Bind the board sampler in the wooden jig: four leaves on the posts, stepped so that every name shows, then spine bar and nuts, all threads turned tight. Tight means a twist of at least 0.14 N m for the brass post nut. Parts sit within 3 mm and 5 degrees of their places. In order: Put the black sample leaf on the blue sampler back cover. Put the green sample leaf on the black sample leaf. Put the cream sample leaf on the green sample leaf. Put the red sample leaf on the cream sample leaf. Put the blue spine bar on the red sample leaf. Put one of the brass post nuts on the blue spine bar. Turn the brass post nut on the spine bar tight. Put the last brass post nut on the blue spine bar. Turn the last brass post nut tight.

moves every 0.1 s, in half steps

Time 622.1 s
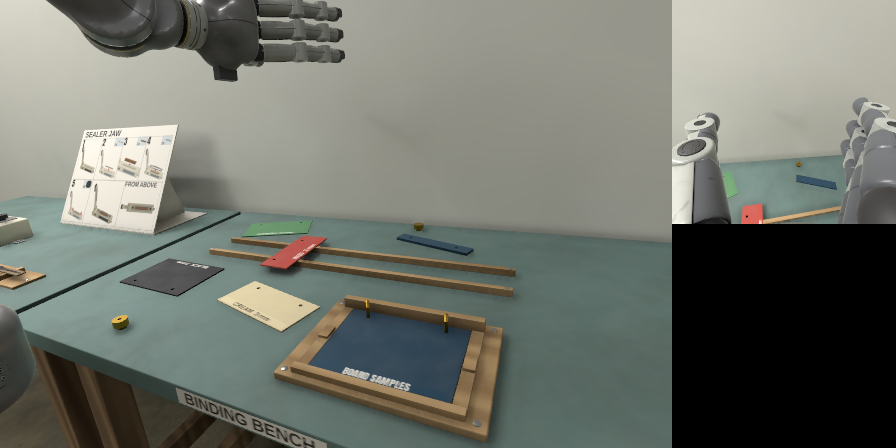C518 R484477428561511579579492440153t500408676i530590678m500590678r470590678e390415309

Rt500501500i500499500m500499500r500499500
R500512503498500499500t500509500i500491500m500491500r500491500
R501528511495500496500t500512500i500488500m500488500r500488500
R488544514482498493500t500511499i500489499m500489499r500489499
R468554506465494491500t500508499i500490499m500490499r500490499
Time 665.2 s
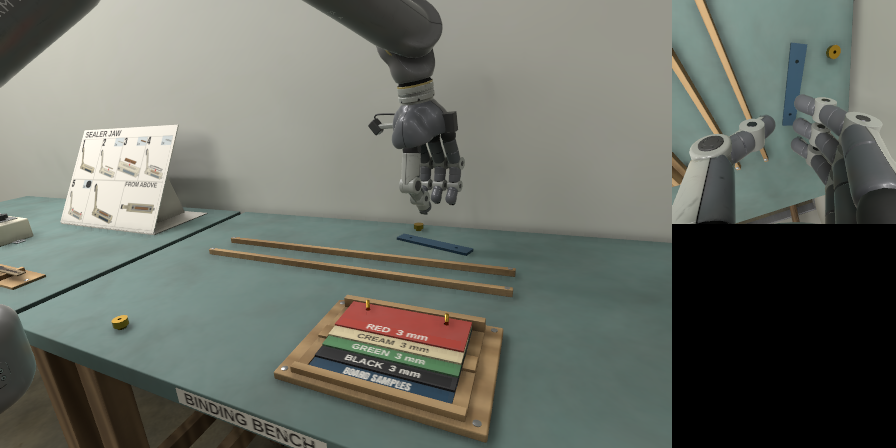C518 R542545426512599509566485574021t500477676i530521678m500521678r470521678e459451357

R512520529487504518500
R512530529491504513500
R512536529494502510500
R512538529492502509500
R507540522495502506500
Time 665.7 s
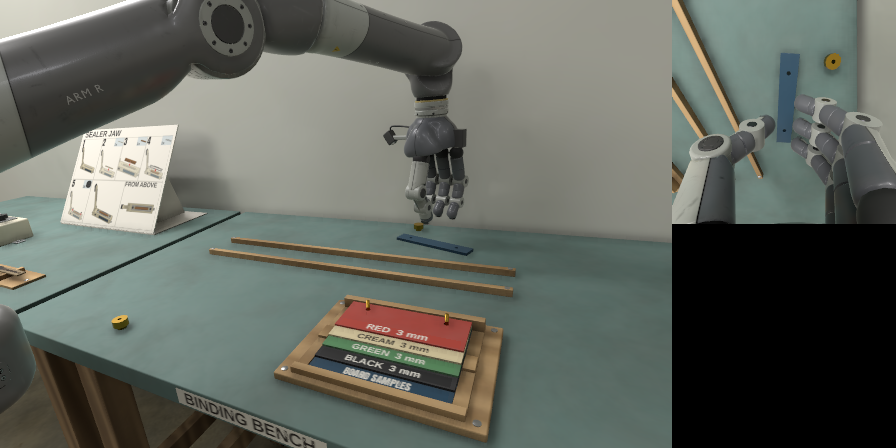C518 R545555434500600500569500573021t500477676i530521678m500521678r470521678e468477370

R504540511499502502500
R503524503
hold
hold
hold
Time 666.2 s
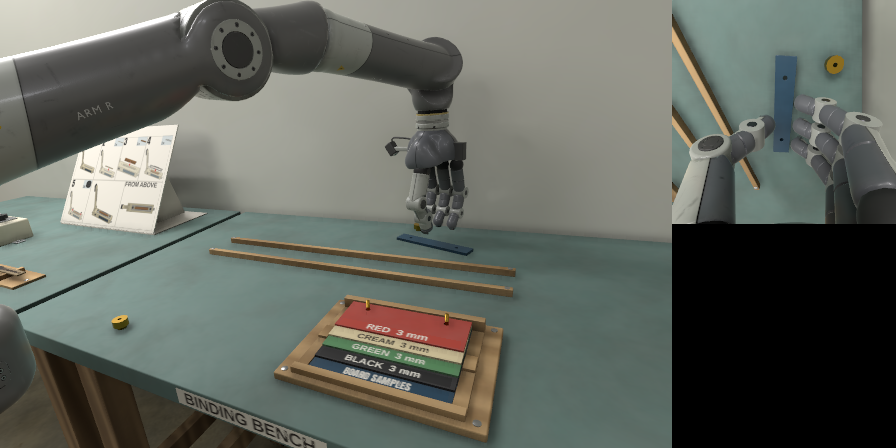C518 R545559435500600500569500572021t500477676i530521678m500521678r470521678e469483372

R502510501
R502524501
R500530500
R501526498
R501518498
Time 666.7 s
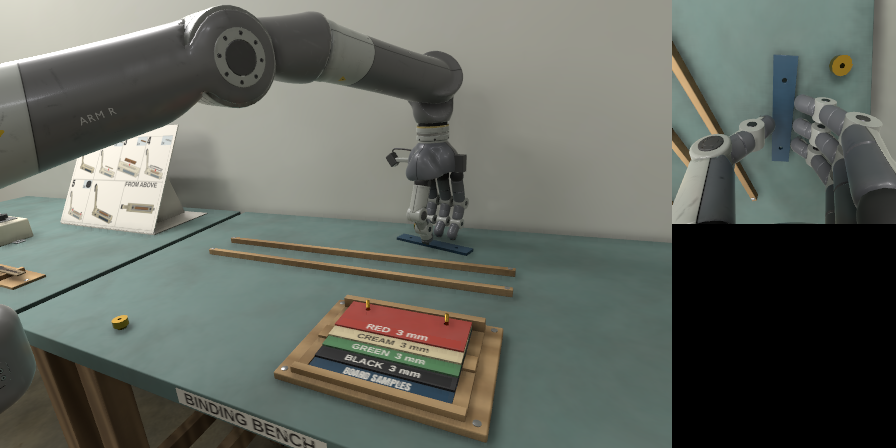C518 R546565435500600500569500572021t500477676i530521678m500521678r470521678e470485372

R500512500t500505500i500495500m500496500r500495500
Rt500506500i500494500m500495500
R500502500t500506500i500494500r500494500
R500502500t500506500i500494500m500495500r500494500
Rt500506500i500494500m500495500r500494500
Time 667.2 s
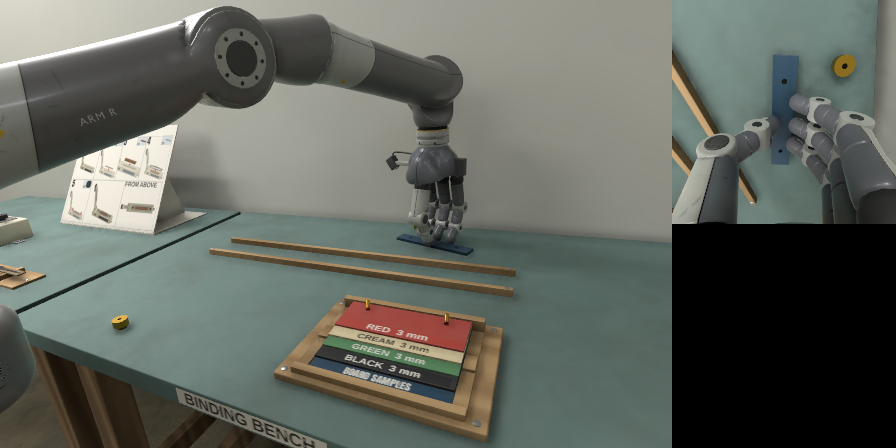C518 R546566435500600500569500572009t500484676i530514679m500515678r470514678e470485372

Rt500506499i500493499m500495500r500494499
Rt500506499i500494499m500495500r500499499
Rt500501499i500498499m500495500r500499499
Rt500505498i500496498m500499499r500497499
Rt500509497i500494498m500497498r500495499
Rt500512495i500493497m500495497r500493498
Rm500495498
hold
R500502500
R500498500
R500488500
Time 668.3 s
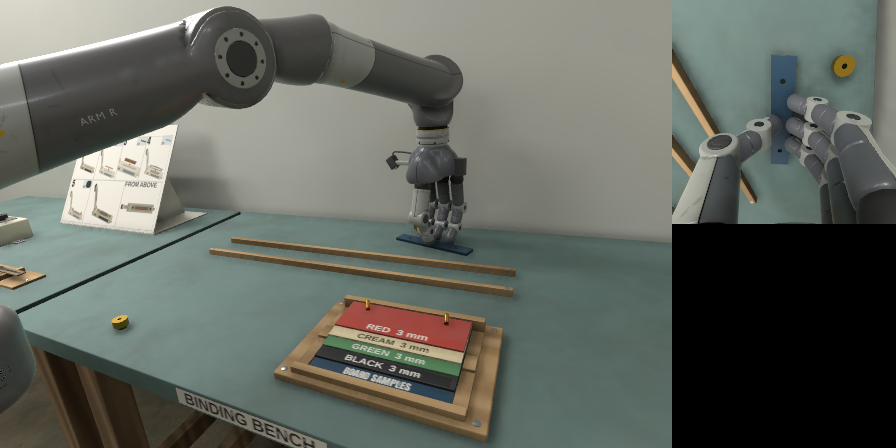C518 R546566435500600500569500572005t500485677i530512679m500513678r470513679e470485372

R500472500
R498456496
R490450475500498500500
R481448452500496500500
R476452434500494500500
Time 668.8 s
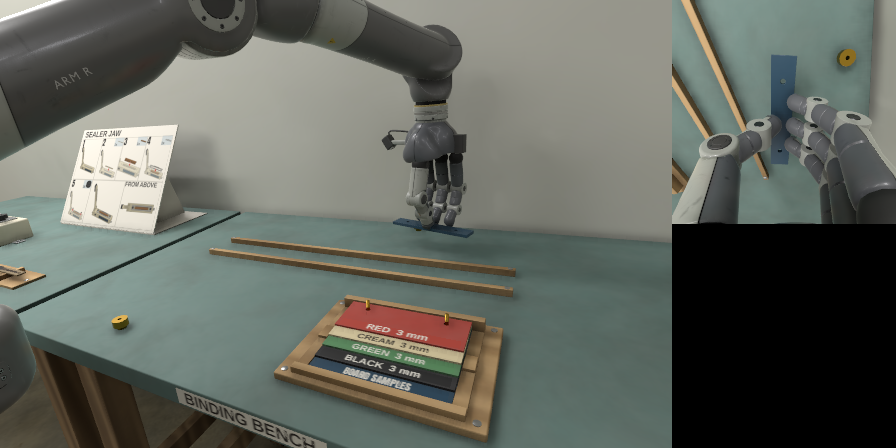C518 R544555430501600500568499573005t500485677i530512679m500513678r470513679e467472368

R474466424499492502500
R470476416500490503500
R467480404499488502500
R462484395499488502500
R460488391499488502500
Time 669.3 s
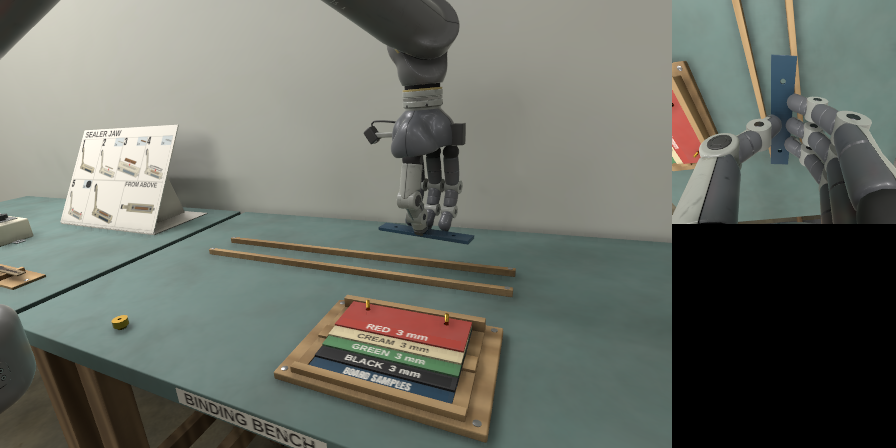C518 R534548402501600501560499580005t500485677i530512679m500513678r470513679e459446350

R460492391499488502500
R462496392499488502500
R462502392499488502500
R462506392499488502500
R462510395499488502500
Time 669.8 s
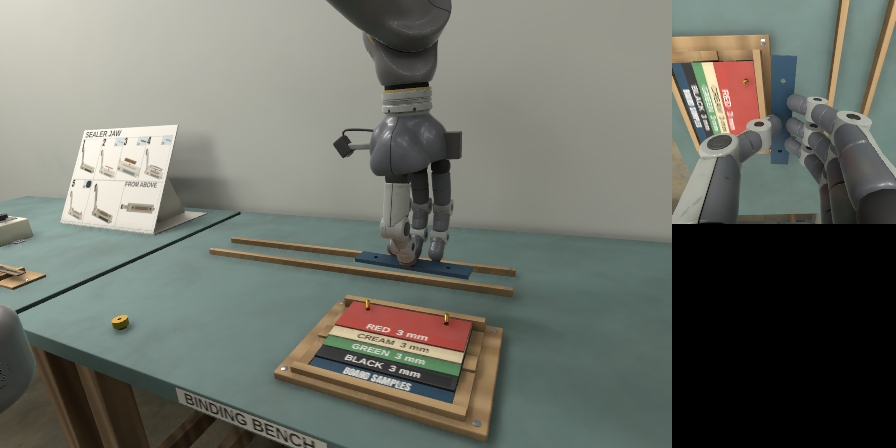C518 R523548371501600501550499587005t500485677i530512679m500513678r470513679e447431333

R467514410499490502500
R474518427499492502500
R484522451
R490520475499498502500
R495510490
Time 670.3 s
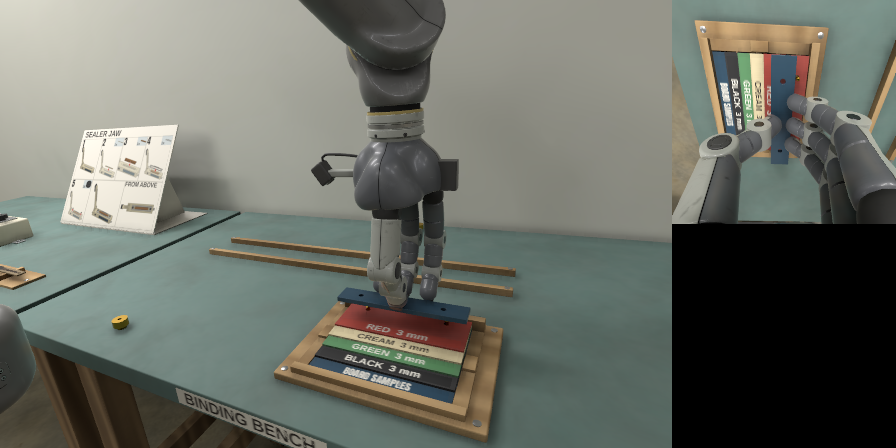C518 R517553357500600500545500589005t500485677i530512679m500513678r470513679e442427327

hold
hold
R502500501
hold
hold
R502500504
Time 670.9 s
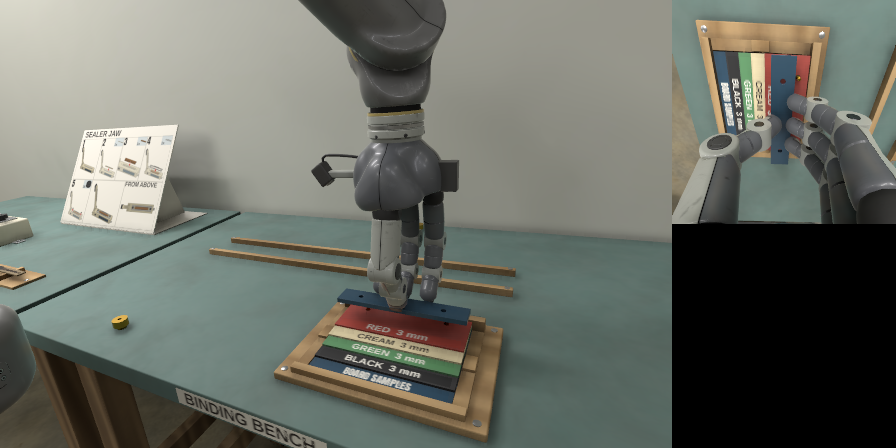C518 R518553357500600500545500589005t500485677i530512679m500513678r470513679e442427327

R505502512498500499500
R508502518
R508504518
R507506514
R505506510
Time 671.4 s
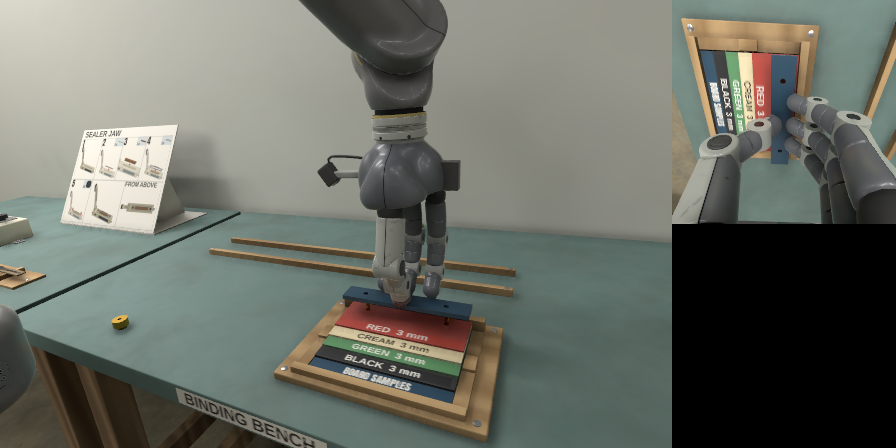C518 R519554361500600499545500589005t500485677i530512679m500513678r470513679e445429329

R503506505500498500500
R500506503
R502506501
R500506500
R500512500
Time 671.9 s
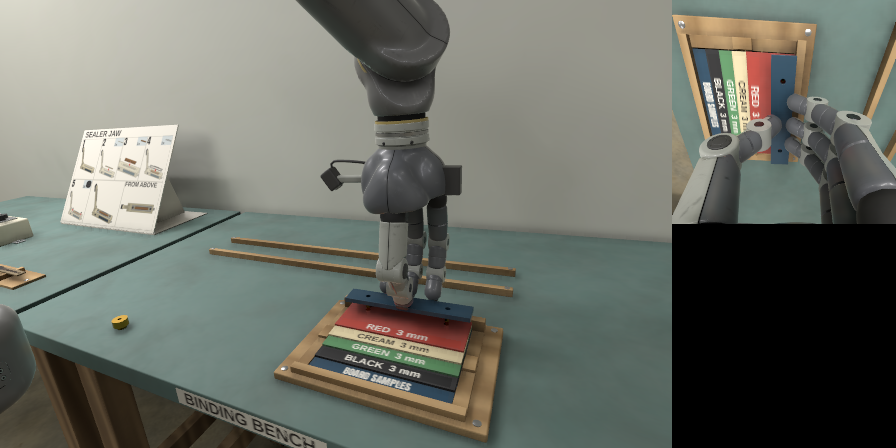C518 R520556361500600499544501590005t500485677i530512679m500513678r470513679e446430329

R498516499
R500512500
R500504500
hold
hold
R500502500
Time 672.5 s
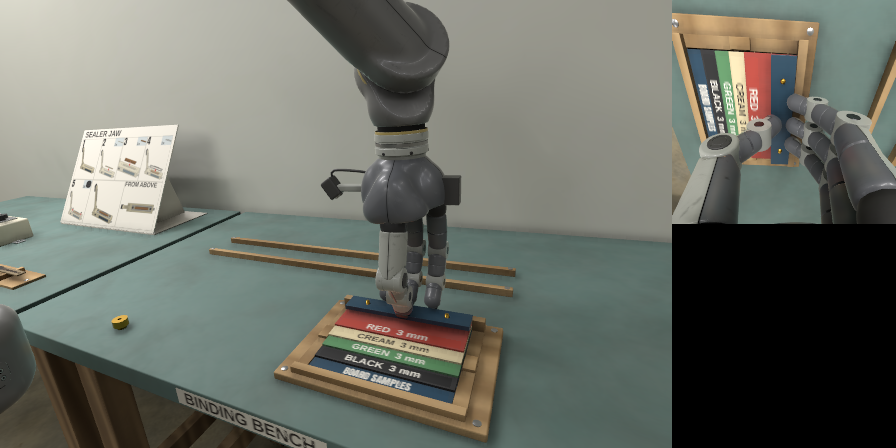C518 R520559361500600499544500590005t500485677i530512679m500513678r470513679e447431330

R498504499
hold
R500502500
Rt500508496i500496498m500498498r500496498
Rt500500498i500502499m500502499r500502499
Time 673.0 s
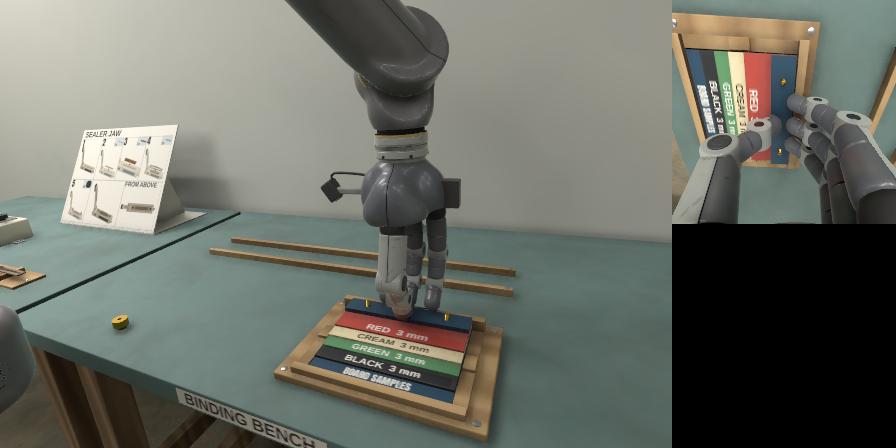C518 R520560361500600499544500590005t500485677i530512679m500513678r470513679e447431330

Rt500495499i500506499m500505500r500505499
Rt500494500m500506501r500506500
Ri500505500
Rm500502500
Rt500499500i500501500r500501500
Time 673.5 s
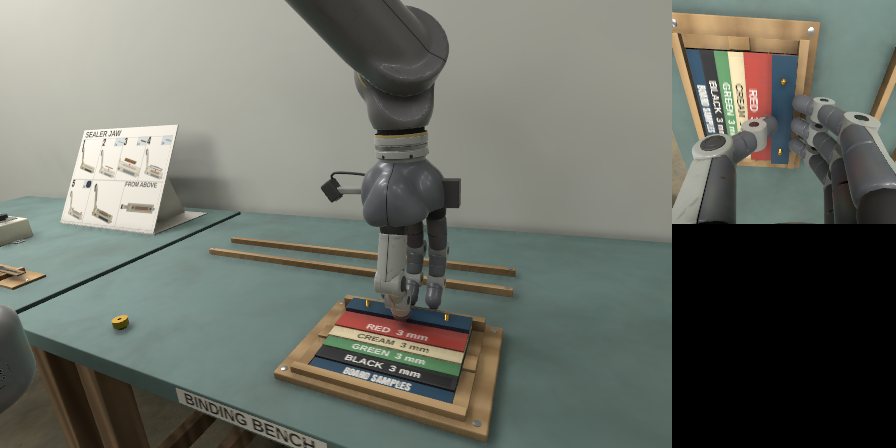C518 R520560361500600499544500590016t500479676i530519678m500518678r470519678e447431330

hold
R500498500
hold
R500498500
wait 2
R500494500
R500486500
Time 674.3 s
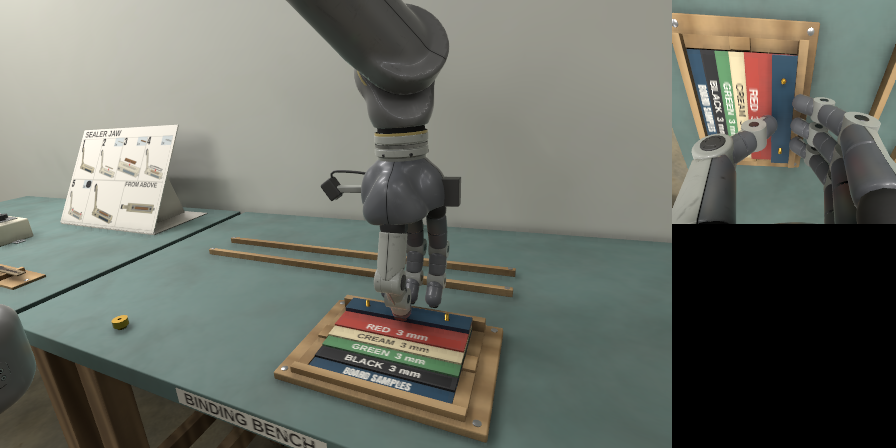C518 R520559361500600499544500590016t500480676i530519678m500518678r470519678e447431330

R500474500
R500464500
R498458499
R498458499
R500468500
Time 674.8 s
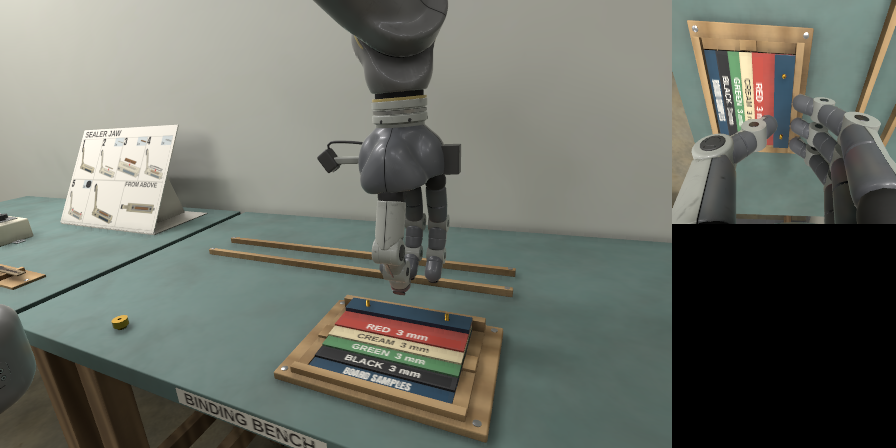C518 R520549361501600500544500590016t500480676i530519678m500518678r470519678e442427328

R500480500
hold
hold
R500500500
hold
hold
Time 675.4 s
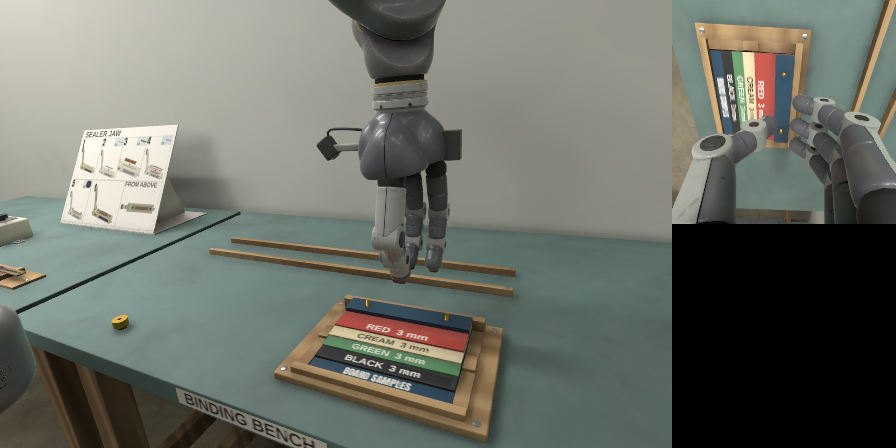C518 R520546361500600499544500590016t500480676i530519678m500518678r470519678e441427328

B501500499
B502500498
B504500496
B505500494
B507500492
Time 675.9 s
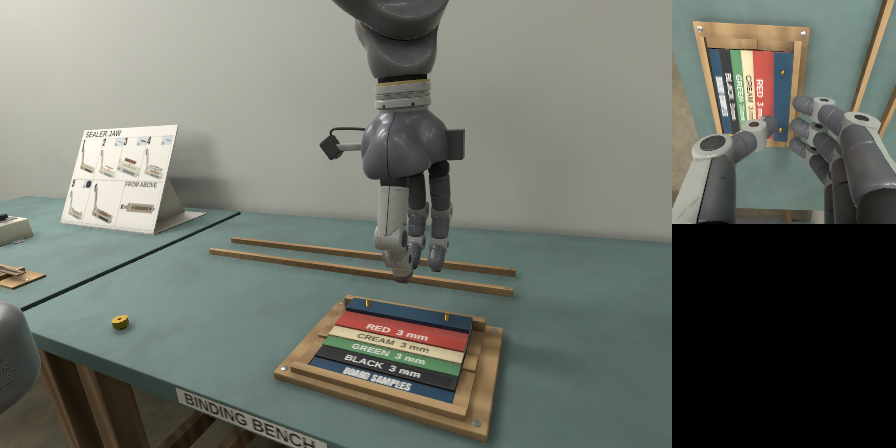C518 R521546361500600499545500589016t500480676i530519678m500518678r470519678e442427329

B508500491
B508500491
B509500490
B510500489
B510500489
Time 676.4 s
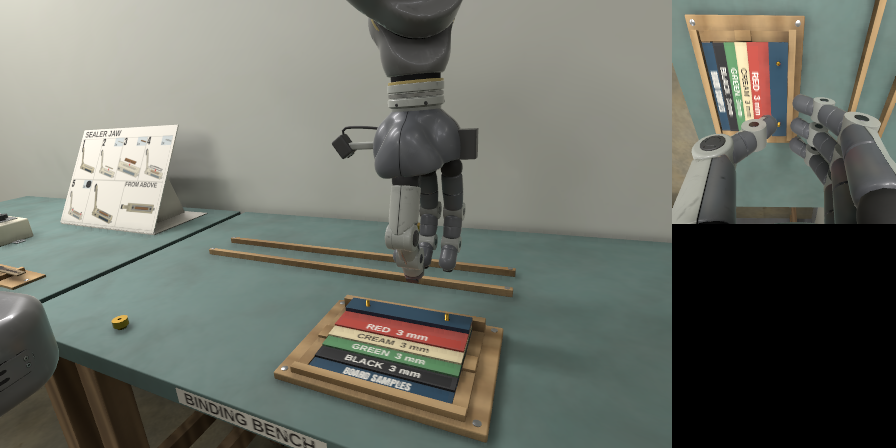C518 R524546361500600499548500588016t500480676i530519678m500518678r470519678e444427332

B510500490
B510500490
B509500490
B508500491
B507500492
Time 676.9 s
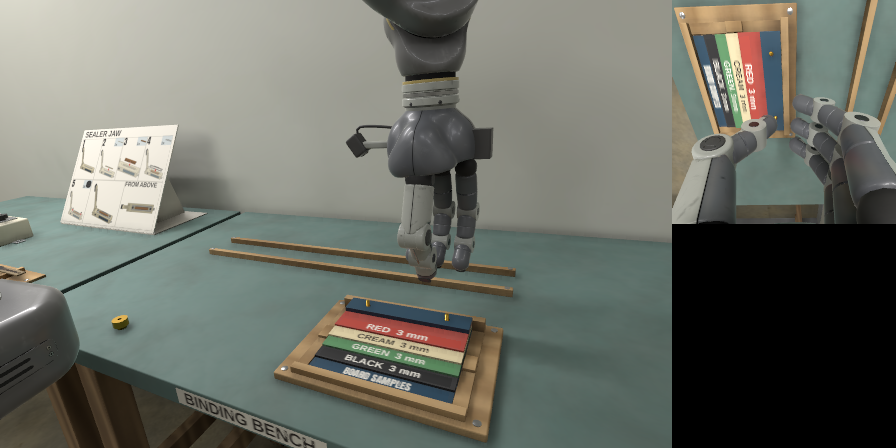C518 R528546361500600499552500586016t500480676i530519678m500518678r470519678e447427335

B506500493
B505500495
R500500500 B504500497
B502500498
hold
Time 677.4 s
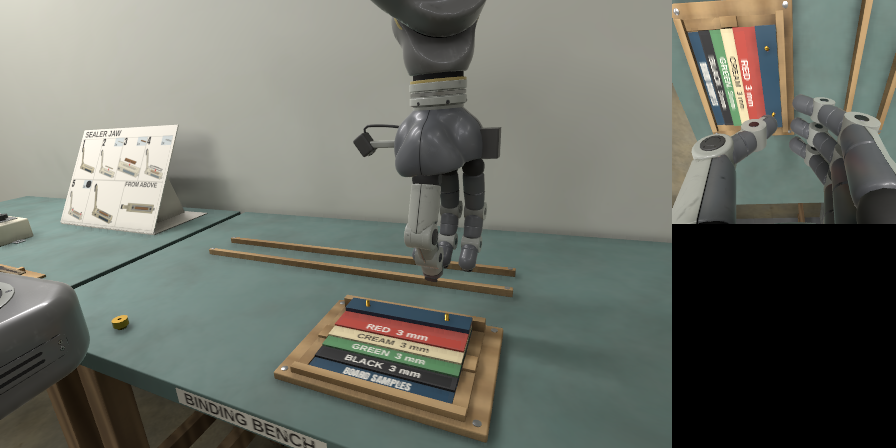C518 R530546361500600499553501585016t500480676i530519678m500518678r470519678e448427336

hold
hold
hold
hold
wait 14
R501488514501492498500t500492500i500507500m500508500r500507500
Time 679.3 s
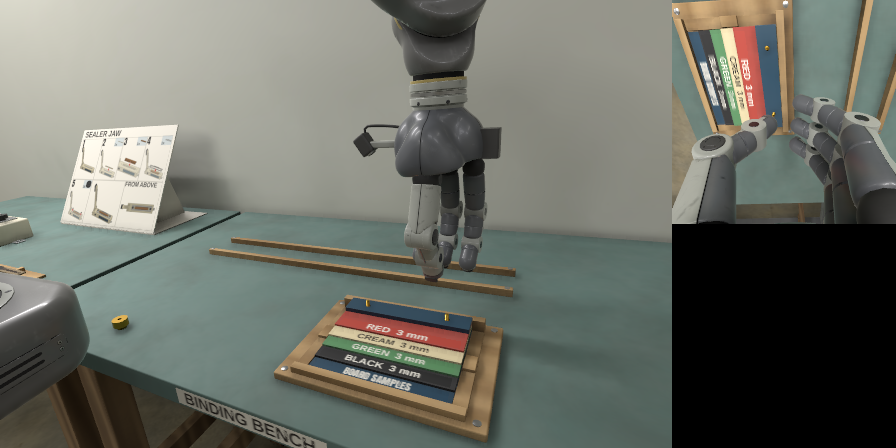C518 R530546361500600499553500585016t500480676i530519678m500518678r470519678e448427336

R504476532502484494500
R505476558503472484500
R505482576507462471500i500503500r500503500
R506486587509456460500
R506490593511454451500
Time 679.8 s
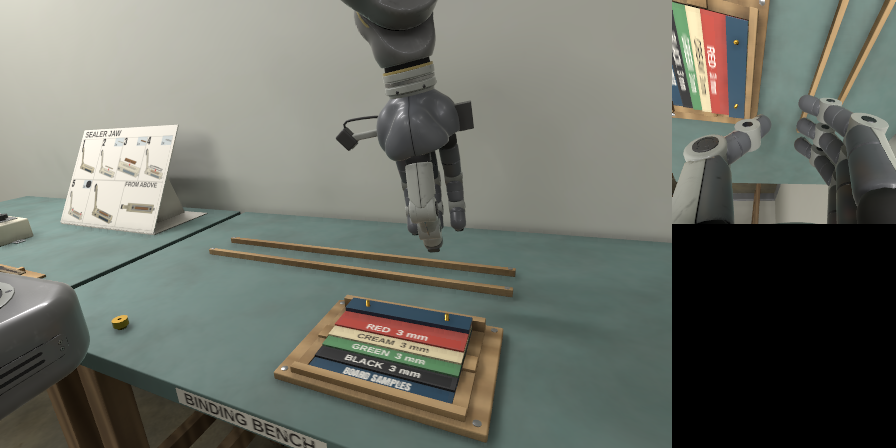C518 R532541378520598507525488596031t500472676i530526678m500526678r470526678e441423338

R507496599513452448500
R508500603509450450500
R509502609503448460500
R512504614494448473500
R516508615485448487500
